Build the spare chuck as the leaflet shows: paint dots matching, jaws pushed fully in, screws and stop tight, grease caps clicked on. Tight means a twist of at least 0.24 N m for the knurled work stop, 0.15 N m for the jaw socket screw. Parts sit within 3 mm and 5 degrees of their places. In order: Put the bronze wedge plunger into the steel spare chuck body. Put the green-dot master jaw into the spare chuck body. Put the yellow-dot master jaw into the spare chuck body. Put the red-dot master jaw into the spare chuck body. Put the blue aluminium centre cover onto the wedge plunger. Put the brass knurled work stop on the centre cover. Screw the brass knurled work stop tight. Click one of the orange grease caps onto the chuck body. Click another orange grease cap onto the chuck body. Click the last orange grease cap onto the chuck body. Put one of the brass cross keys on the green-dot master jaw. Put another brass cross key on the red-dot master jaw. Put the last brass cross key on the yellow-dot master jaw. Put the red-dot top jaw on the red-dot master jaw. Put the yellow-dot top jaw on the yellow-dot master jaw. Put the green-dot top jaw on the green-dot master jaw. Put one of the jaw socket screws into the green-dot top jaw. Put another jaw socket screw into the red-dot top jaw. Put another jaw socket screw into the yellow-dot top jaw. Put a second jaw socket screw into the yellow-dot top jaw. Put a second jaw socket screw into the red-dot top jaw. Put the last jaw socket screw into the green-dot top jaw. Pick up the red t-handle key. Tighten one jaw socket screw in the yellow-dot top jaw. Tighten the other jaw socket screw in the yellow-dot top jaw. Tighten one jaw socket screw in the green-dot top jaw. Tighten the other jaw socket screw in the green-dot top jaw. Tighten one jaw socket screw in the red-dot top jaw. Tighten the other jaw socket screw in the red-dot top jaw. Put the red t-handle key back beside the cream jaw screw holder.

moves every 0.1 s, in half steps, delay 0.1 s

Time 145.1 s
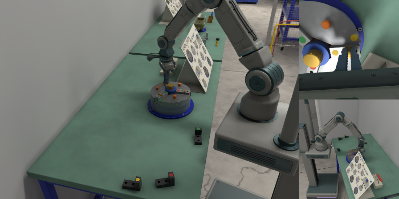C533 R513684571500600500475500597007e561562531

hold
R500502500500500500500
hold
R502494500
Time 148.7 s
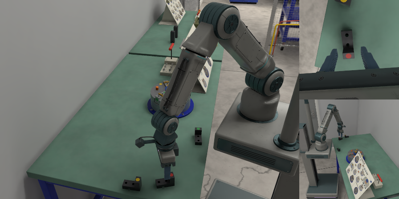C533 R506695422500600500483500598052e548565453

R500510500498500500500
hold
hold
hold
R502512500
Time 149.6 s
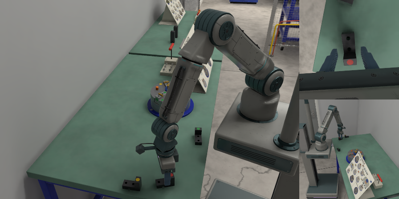C533 R506703422500600500483501598052e543571450

R502530499500498502460
R500516500500498500460
R500504502500500500463
hold
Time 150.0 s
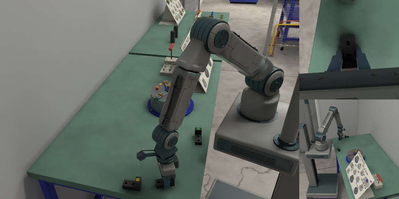C533 R506708421500600499482501598030e541573449

hold
R500490500
R501478504500502500500
R505464522500518500500
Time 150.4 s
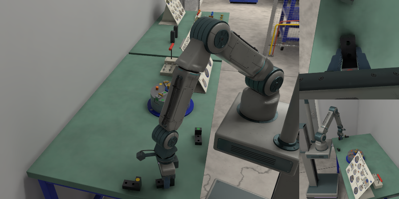C533 R506708422500600500482500598030e542573449

R511458544500536500500
R516462566500552500500
R519470579500564500500
R520476585500570500500
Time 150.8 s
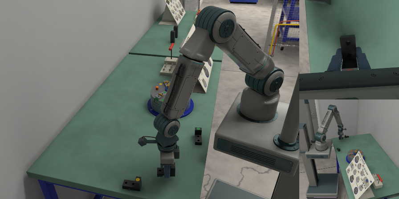C533 R509700432500600500513500599030e548564456

R519478587500570500500
R520478585500568498500
R522476586500568498500
R522476586500568500500
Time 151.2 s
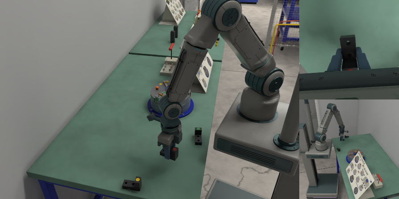C533 R513695451500600500561500579030e552558463

R520478585500570500500
R520478584500570500500
R520478585500568498500
R520478585500568498500
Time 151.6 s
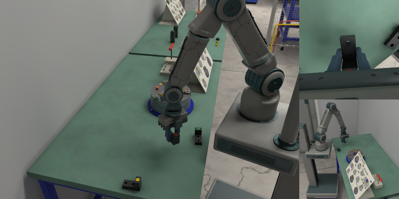C533 R517691470500600499593500537030e557553470

R520478585500568500500
R522478584502568500500
R522478584502570500500
R520478585500570500500
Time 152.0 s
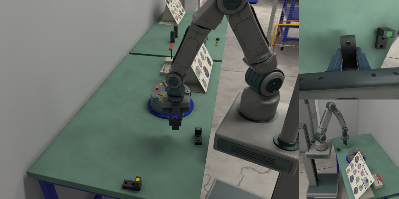C533 R520687486500600500600500492030e560550475

R520478585500568500500
R520478585500568500500
R520478584500568500500
R520478585500568498500
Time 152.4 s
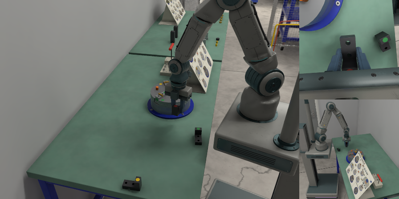C533 R524683505500600500582500443030e562548480

R520478585500570498500
R520480585500570500500
R520484585502568500500
R520490585502568500500
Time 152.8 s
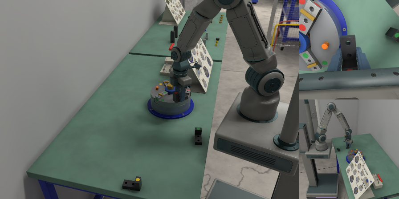C533 R528678524500600499542499409030e561549484

R520496584500568500500
R519500579500564500500
R517502570502556500500e462526519
R511506546502538500500e470522513
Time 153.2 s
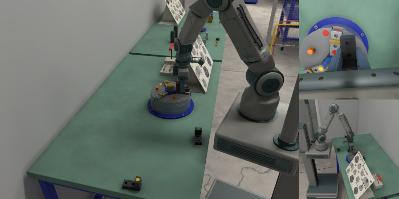C533 R532678544500600499487499401030e553554490

R505510522500518500500e481516512
R502506509500506500500e492508508
R501502502e499502504
hold
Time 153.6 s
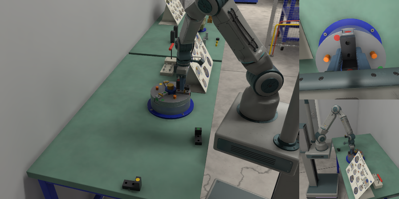C533 R533680549500600499473499404030e550556492

hold
R500502498
R500506498
R500510498
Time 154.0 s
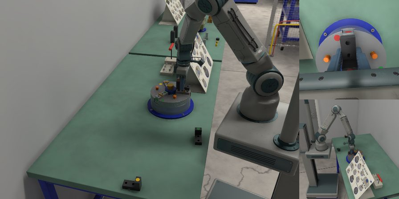C533 R533680549500600500474500404030e550556493

R500510500
R500508500
R500506500
hold
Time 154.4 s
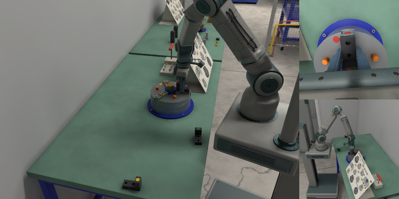C533 R533683549500600500474500404030e548557494

hold
R500502500500500500514
hold
hold
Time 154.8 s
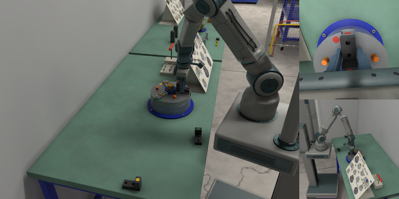C533 R533683549500600500474500404044e548558494

hold
R500498500
R500486500
R500472500
R502450500
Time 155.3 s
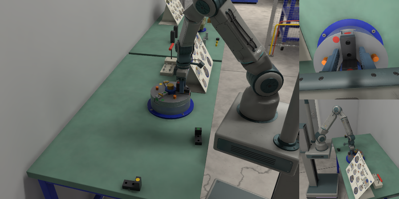C533 R533681549500600500474500404044e550556492

R499434496500498500508
R488440474500482500500
R477458451500464498500
R465486427500448498500
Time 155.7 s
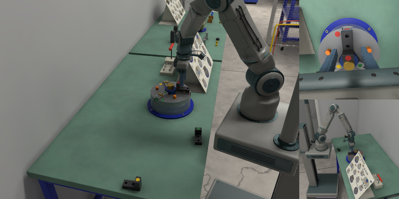C533 R532670546500600500479500402052e557551487

R459508411500438500500
R456520406500434500500
R456520406500432500500
R456520404498432500500
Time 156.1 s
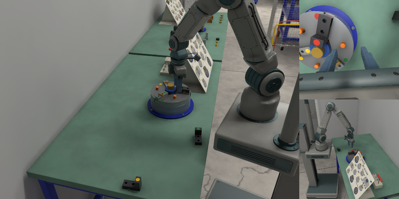C533 R524670528500600501523501403052e563548481

R456520404498432500500
R456520406500432500500
R456520406500434500500
R456518406498434501500
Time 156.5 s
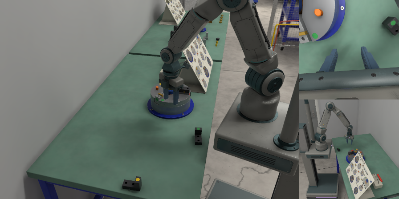C533 R515674507501600501568500427052e562549475

R454520406498432501500
R456520406500432500500
R456520404500434500500
R456520404498434500500
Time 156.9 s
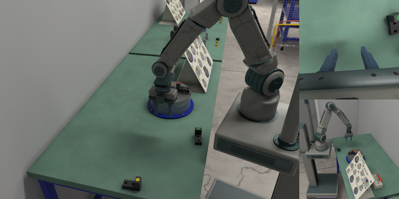C533 R506679487500600501595500470052e559552469

R456520406498432500500
R456518406500432502500
R456518406500434502500
R456520406500434500500
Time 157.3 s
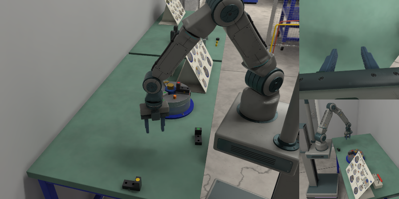C533 R495684463500600501596500527052e551559462

R456520406498432500500
R456520404498432500500
R456520406500434502500
R456520406500434502500
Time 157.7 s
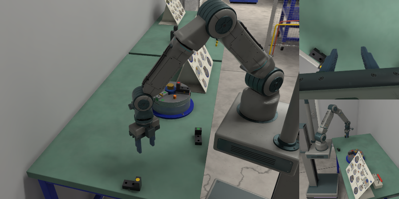C533 R486688442501600500570499571052e544567455

R455520408500434500500
R461520418500440500500
R468522430498450500500
R482524458498470501500
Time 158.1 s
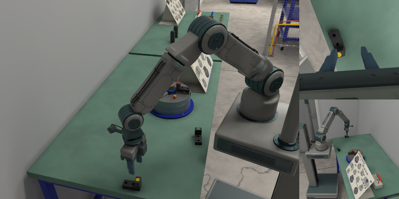C533 R478692425500600501535499594052e539575451

R491524485500488502500
R499516498
hold
hold
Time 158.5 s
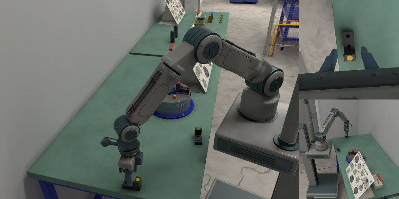C533 R475697419500600500521500598052e536581448

hold
hold
hold
R500512502
R500526502
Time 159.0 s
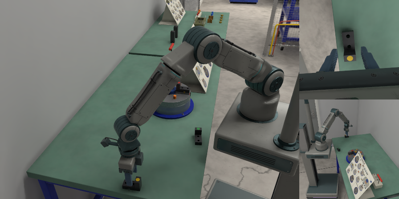C533 R476698419500600500521500598052e535581448

R500540500498498500500
R500546500
R500540500
R500530500
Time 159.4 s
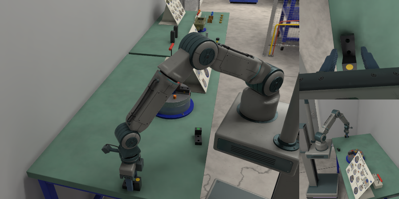C533 R475707419500600499520501598052e532587448

R502516500
hold
hold
R500500500500500500460
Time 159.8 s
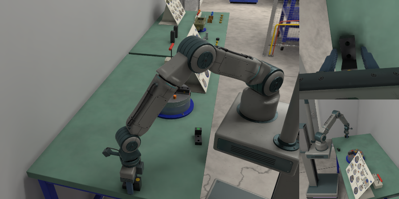C533 R476709419500600499520501598052e531588447

R500500500500500500460
R500500500500500500466
hold
R500498500
R500486500
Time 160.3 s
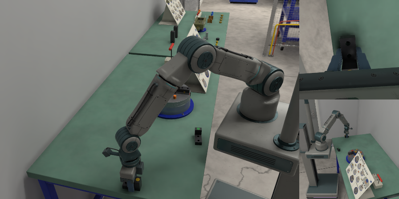C533 R475709419500600499520501598030e531588447

R501472504
R509460529500506500500
R516454558500512500500
R523458582500516500500
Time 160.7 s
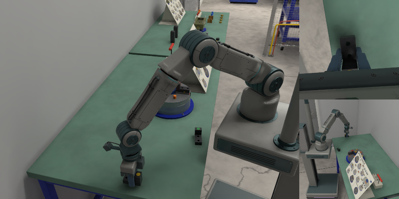C533 R477702425500600499525501597030e534581451

R527468596500520500500
R530472601500522498500
R530472602500522498500
R530472602500522500500
